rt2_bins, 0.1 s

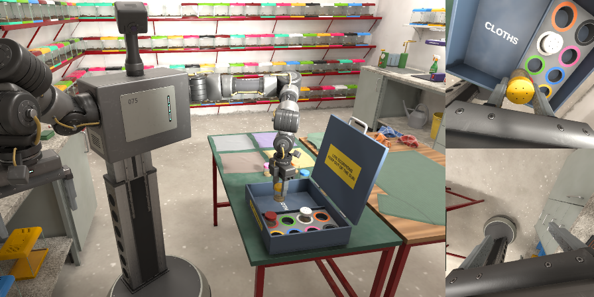R 473 -449 439, 0 0 -100, 0 -100 0, 110. L 480 333 160, 0 0 -100, 95 -32 0, 45. Base. Camera 1059 -509 799, -67 62 -42, 68 73 0

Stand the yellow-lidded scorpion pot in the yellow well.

0 128 128 128 128 128 128 0 137 116 128 128 128 121 174 128 128 128
